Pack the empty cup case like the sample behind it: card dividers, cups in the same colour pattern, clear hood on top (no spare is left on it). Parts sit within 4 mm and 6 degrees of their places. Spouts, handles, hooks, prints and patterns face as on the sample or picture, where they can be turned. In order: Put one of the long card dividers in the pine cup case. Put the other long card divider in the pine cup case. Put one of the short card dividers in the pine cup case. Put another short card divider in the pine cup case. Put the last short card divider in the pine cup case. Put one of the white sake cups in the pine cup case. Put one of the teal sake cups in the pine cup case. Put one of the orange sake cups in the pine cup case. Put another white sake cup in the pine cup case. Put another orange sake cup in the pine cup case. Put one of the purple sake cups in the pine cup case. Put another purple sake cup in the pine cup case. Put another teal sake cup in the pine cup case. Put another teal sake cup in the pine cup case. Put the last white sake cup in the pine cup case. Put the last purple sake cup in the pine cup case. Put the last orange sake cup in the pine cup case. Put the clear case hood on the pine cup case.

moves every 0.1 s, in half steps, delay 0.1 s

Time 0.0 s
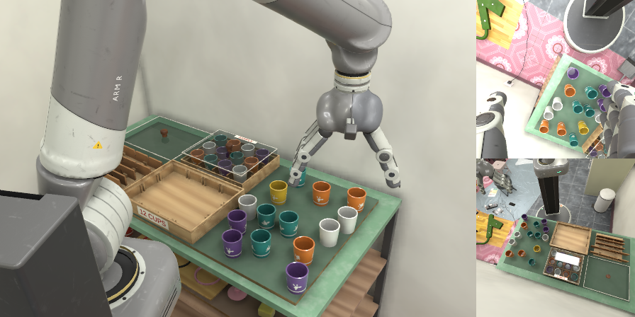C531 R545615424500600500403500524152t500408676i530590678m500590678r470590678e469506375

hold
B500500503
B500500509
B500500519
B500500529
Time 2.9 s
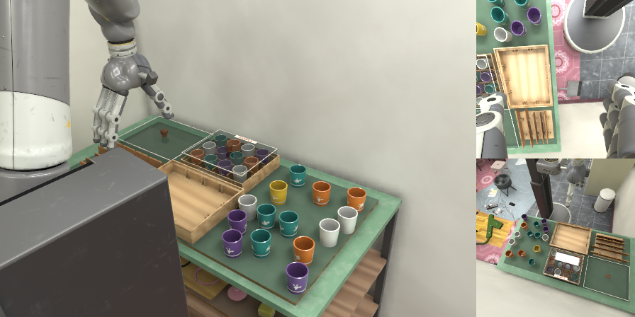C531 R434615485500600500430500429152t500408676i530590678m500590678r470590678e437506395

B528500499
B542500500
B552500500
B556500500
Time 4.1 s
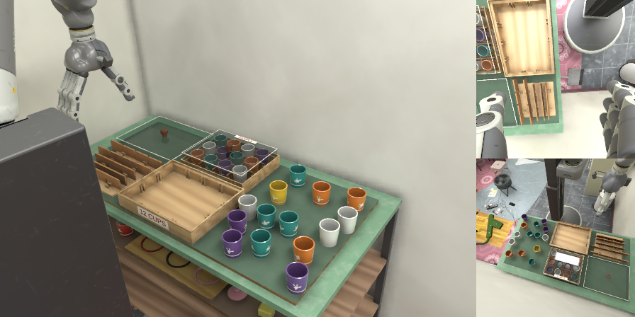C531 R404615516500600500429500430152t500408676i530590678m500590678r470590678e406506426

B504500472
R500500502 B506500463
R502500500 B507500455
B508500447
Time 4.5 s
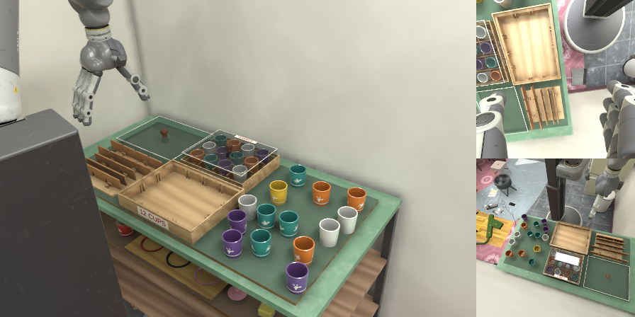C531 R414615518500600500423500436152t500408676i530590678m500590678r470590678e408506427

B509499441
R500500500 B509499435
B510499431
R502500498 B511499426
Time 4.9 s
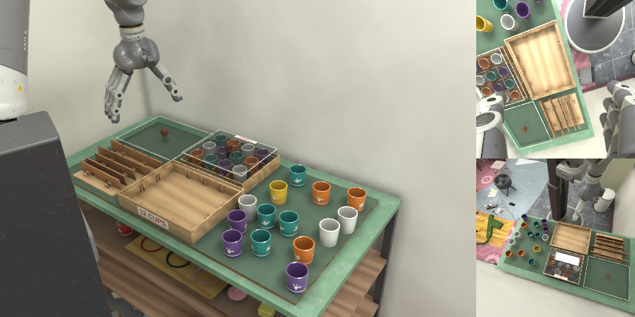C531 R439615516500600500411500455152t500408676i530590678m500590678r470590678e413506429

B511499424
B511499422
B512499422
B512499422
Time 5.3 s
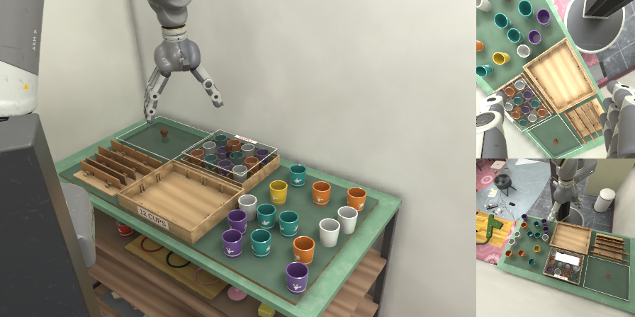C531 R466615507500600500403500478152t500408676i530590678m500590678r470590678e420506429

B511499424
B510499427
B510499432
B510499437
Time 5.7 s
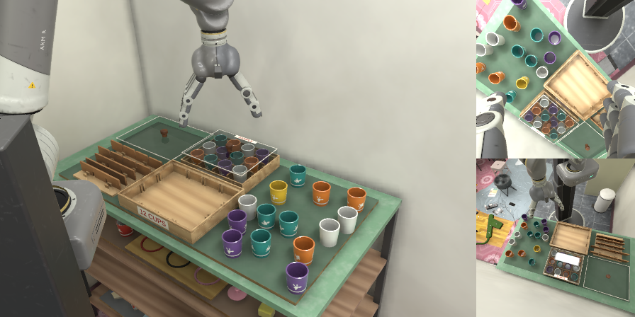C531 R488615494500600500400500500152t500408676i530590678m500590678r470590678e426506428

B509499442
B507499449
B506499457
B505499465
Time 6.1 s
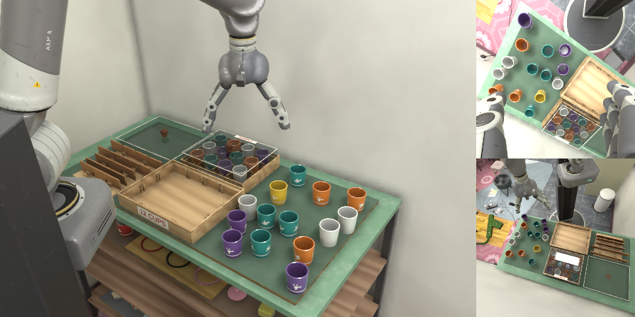C531 R502616481500600500401500516152t500408676i530590678m500590678r470590678e430506427

R498500502 B504499474
B502500484
R498498502 B501500493
hold
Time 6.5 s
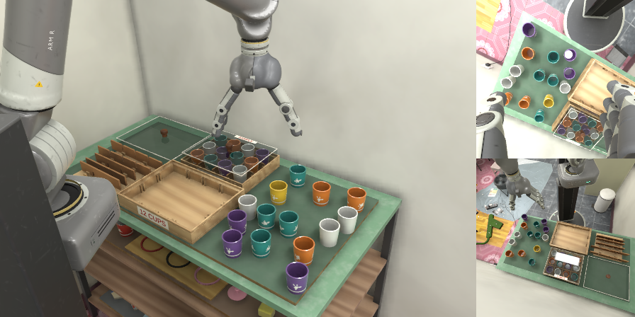C531 R506615477500600500402500522152t500408676i530590678m500590678r470590678e431506426

R500500502
hold
hold
hold
Ri500504498r500504498
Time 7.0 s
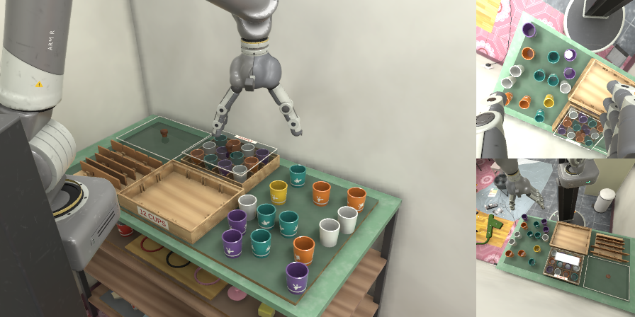C531 R506615477500600500402500522152t500408676i530590678m500590678r470590678e431506427

Ri500515493r500515493
Ri500524487r500524487
Ri500528483r500528483
Ri500521485r500521485
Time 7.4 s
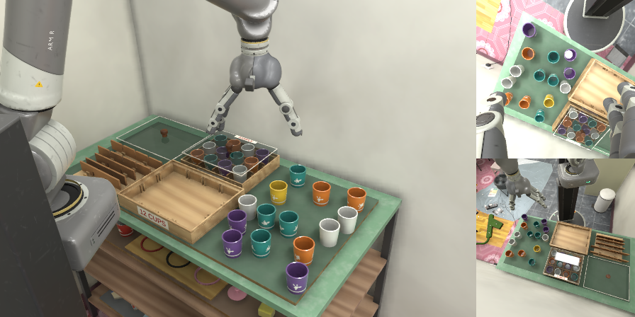C531 R506615477500600500402500522152t500407676i530612667m500590678r470612667e431506427

hold
hold
Ri500502498r500502498
Rt500503500m500498500
R494502506500504500500t500511500m500489500
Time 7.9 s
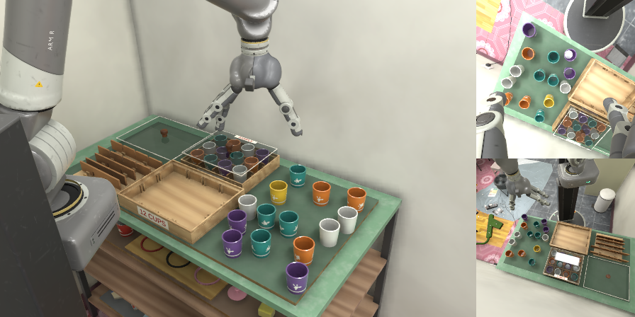C531 R506615477500600500402500522152t500407676i530624657m500590678r470624657e431506427

R485508513500510500500t500512500m500488500
R464518531500522502500t500511499m500489499
R440530554502538502500t500508499m500490499
R424540570502550502500t500507500m500489500
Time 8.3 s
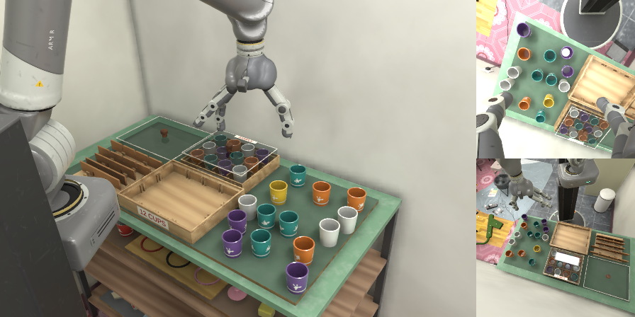C531 R500619483499600500406499535132t500421676i530624657m500576678r470624657e430506429

R414544576502554504500t500506500m500488500
R412546578502556504500t500507500m500488500
R412544580504558502500t500507500m500488500
R412544580504558502500t500508500m500488500
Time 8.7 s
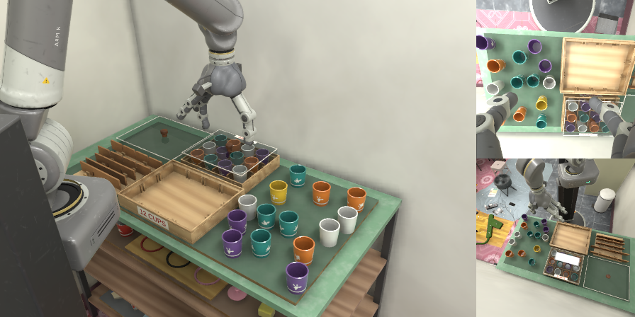C531 R481628500498600502429497571111t500428676i530624657m500562678r470624657e429506435

R414544576504556502500t500508499m500488500
R416542574504554502500t500509500m500488500
R418542572506552502500t500509500m500488500
R418542572506552500500t500510500m500488500
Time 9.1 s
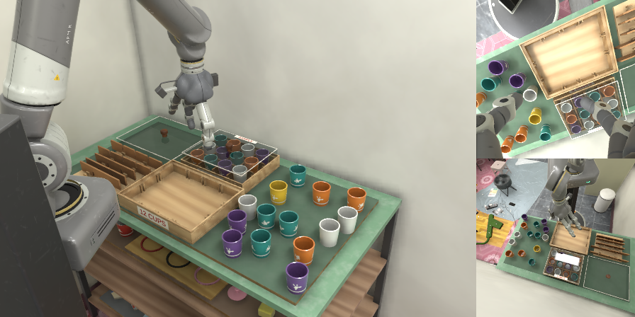C531 R464637515498600504461496592091t500436676i530624657m500550678r470624657e430508442

R420540572504552500500t500510500m500488500
R418540572504552500500t500510500m500488500
R418542572506552500500t500509500m500488500
R418542572506552498500t500511500m500488500e483522567
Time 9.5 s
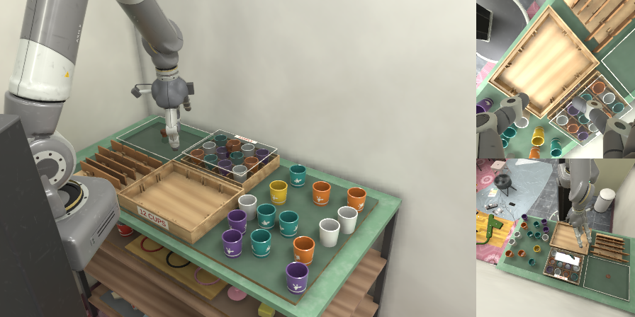C531 R444648533500600507505493600063t500447676i530624657m500534678r470624657e429512458

R418540572504552498500t500512500m500488500
R420540574504552498500t500512500m500488500
R422540570506550498500t500512500m500495500
R427536565506546498500t500513500m500495500
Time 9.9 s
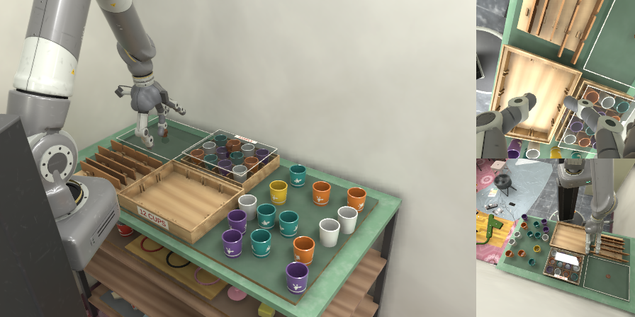C531 R428656547504600508540491591040t500458676i530624657m500521678r470624657e424517471

R450524546504532498500t500513500
R474514524502518498500t500513500
R491504509t500513500
Rt500505498i500499501m500492497r500499501
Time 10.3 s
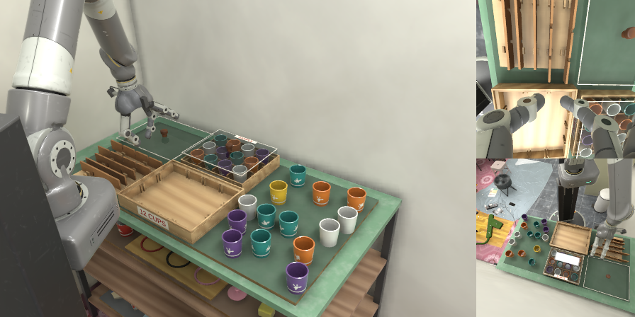C531 R416662558508599509562488577019t500474676i530624657m500517678r470624657e415523482

Rt500503500i500501500m500500499r500501500
Rt500503500m500501500
hold
hold
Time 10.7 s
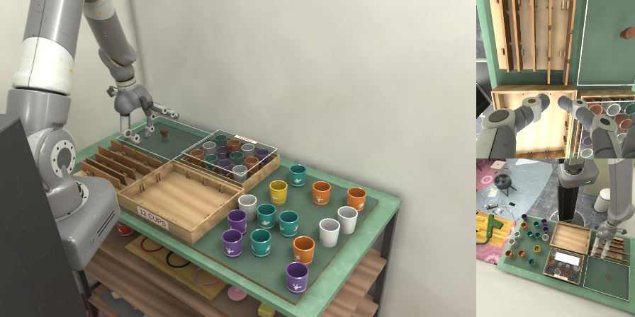C531 R416662558508599509562488578013t500479676i530625657m500515677r470625657e415523482

hold
hold
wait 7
R493500512
R484500529
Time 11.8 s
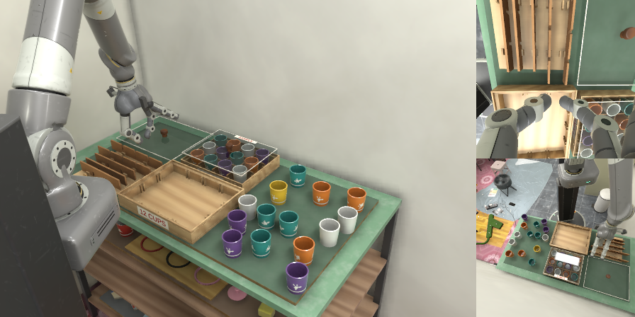C531 R416662559508599510562488578011t500481676i530624658m500516678r470624658e415523483

R463502563
R445504592500502500500
R442518598
R451534585
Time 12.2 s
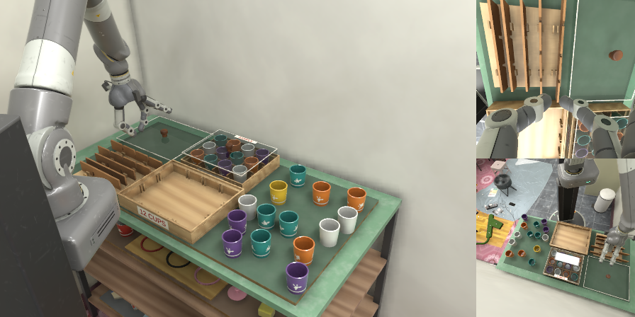C531 R405663576508599509563488577011t500481676i530624658m500516678r470624658e410533494

R472550550
R491562519
R500566504
R500562500
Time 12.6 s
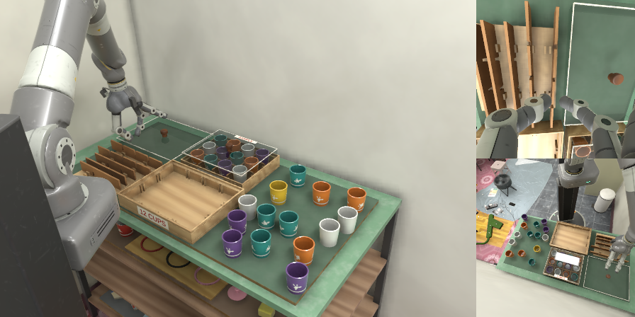C531 R401676584508599509563488577011t500481676i530624658m500516678r470624658e407544503

R500544498e507524515
R500524498
R502510498
hold
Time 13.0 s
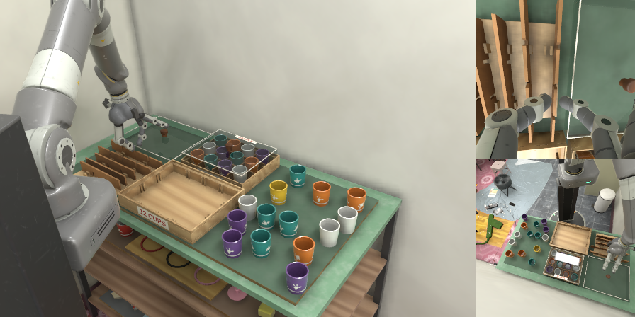C531 R402683583508599509562488577011t500481676i530624658m500516678r470624658e408548505

hold
hold
R500512502
R500526502
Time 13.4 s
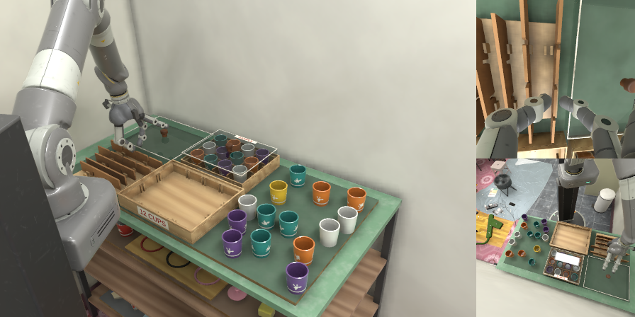C531 R401684584508599509562488577011t500481676i530624658m500516678r470624658e408548506

R500528502
R500520500
R500516500
R500516500
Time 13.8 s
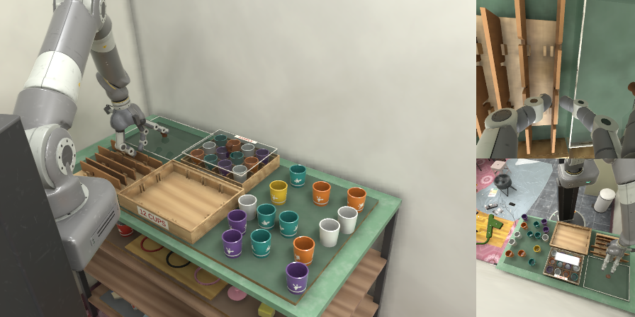C531 R401689584508599509563488577011t500481676i530624658m500516678r470624658e408552508

R502510500
R502502500
hold
R500500500
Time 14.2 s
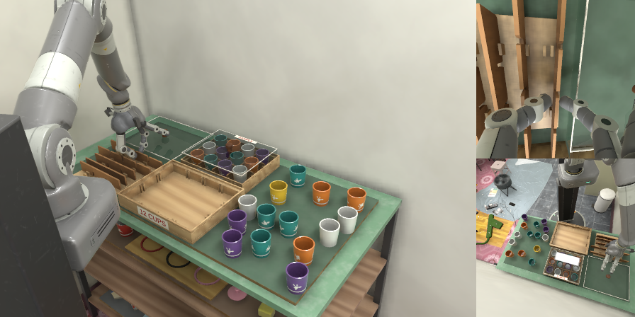C531 R402691584508599509562488577011t500481676i530624658m500516678r470624658e408552508

Rt500504500i500501499m500497500r500501499
Rt500505500m500496500
Rt500505500
Rt500505500m500496500
Rt500505500m500496500
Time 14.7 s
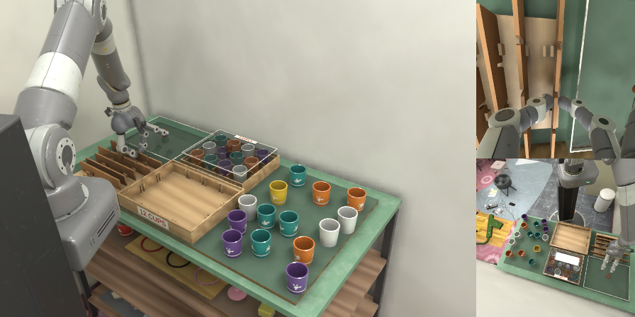C531 R402691584508599509562488577004t500486676i530623658m500513678r470623658e408552508

Rt500503498i500501499m500495498r500501499
Rt500511495i500498501m500483492r500498501
Rt500518491i500495504m500472485r500495504
R500498500t500520490i500492506m500470483r500492506
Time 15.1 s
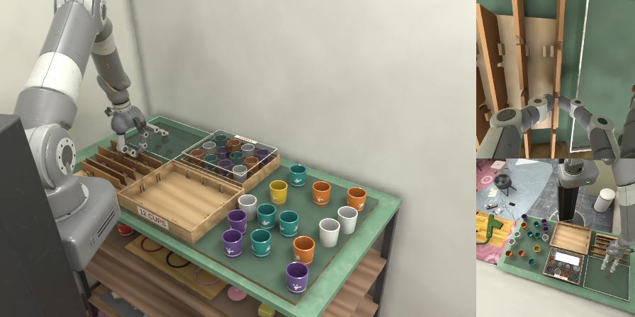C531 R402691584508599509562488577000t500488675i530618663m500511677r470618663e408552508

R500486500t500520490i500493505m500469483r500493505
R500470500t500520490i500495503r500495503
R500448498i500499501r500499501
R502436494
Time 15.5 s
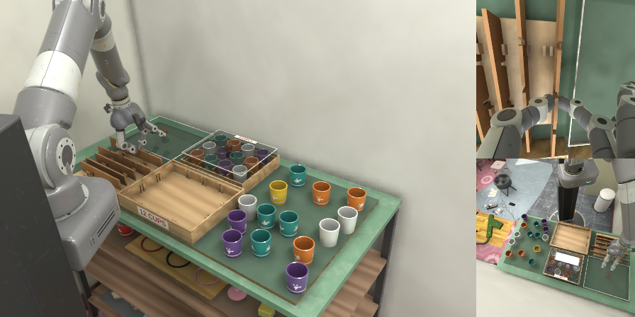C531 R402684584508599510562488577000t500488675i530605672m500511677r470605672e408548506

R514448477
R528474454
R543492431i500499500r500499500
R555498414
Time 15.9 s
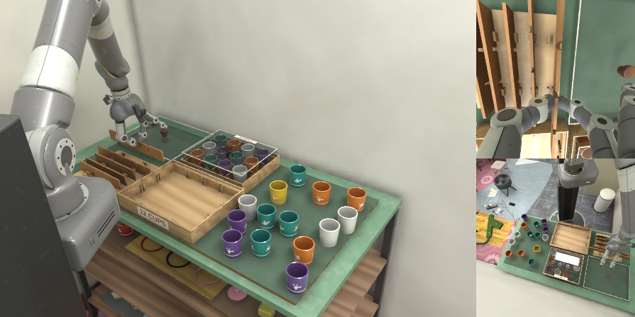C531 R407677574508599510562487577000t500488675i530608670m500511677r470608670e411538498

R557500404
R557500404
R559500404498498500500
R559500404
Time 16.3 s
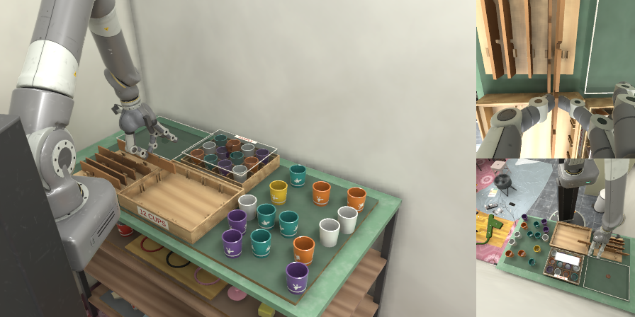C531 R420677553508599510562487578000t500488675i530601674m500510677r470601674e417528488

R557500404
R557500406
R557500406
R557502406500498502500
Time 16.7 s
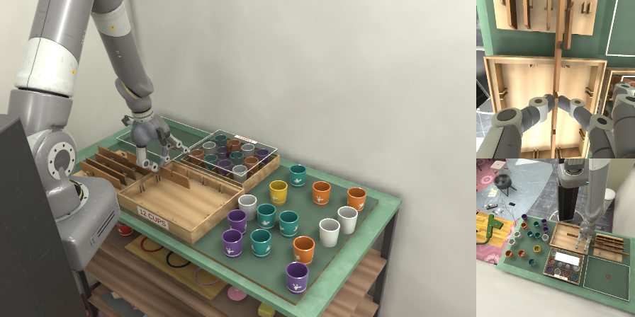C531 R432677534508599510562487578000t500488675i530601674m500510677r470601674e421523480

R555508410
R551512416498500500500
R534516442
R518516469
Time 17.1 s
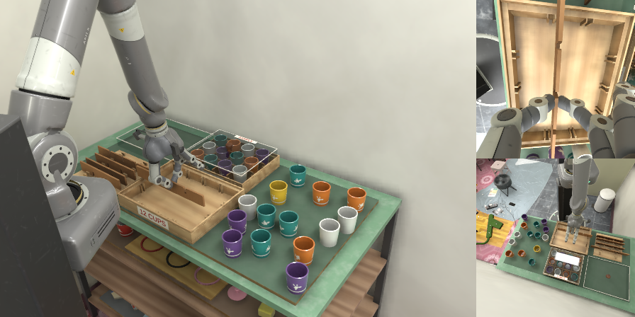C531 R443679514507599510561488578000t500488675i530601674m500510677r470601674e429519471

hold
R502502496
hold
hold
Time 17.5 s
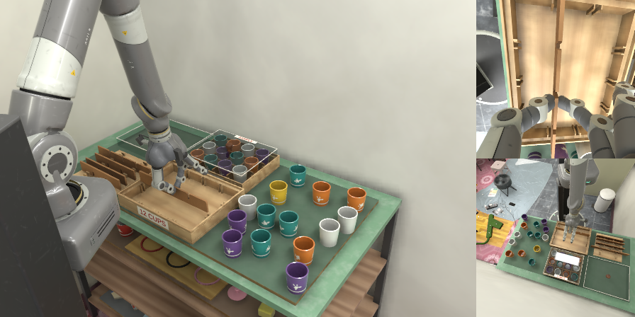C531 R445681512507599510561488578000t500488675i530601674m500510677r470601674e429520472

R498504502496500498500
R496508500492500495500
R498510500494500496500
R500510500
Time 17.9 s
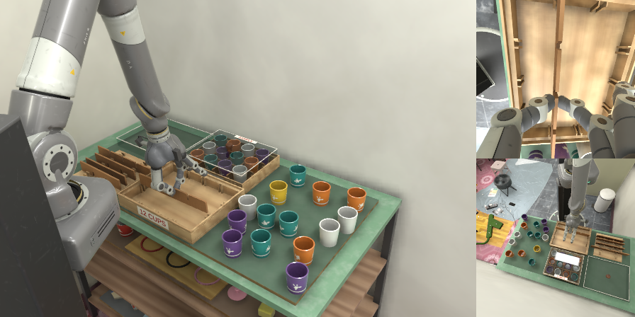C531 R444682512509599506561490579000t500488675i530601674m500510677r470601674e427520474

R500512500
R498512504
R496514504
R500514500
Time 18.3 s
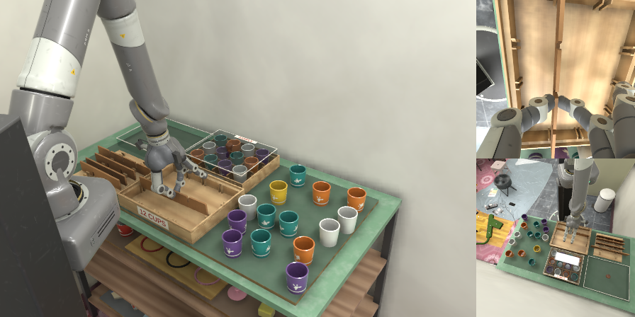C531 R444685513510599506561490579000t500488675i530601674m500510677r470601674e426523478

R502518498502500502500
R502522498504500504500
R502524498504500504500
R502522498
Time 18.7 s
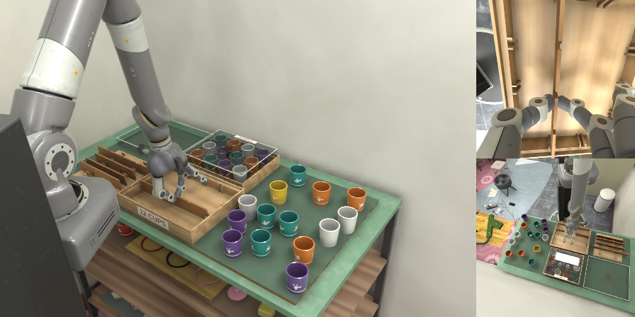C531 R444690512507599508561490579000t500488675i530601674m500510677r470601674e429526481

R500512498502500502500
hold
hold
hold
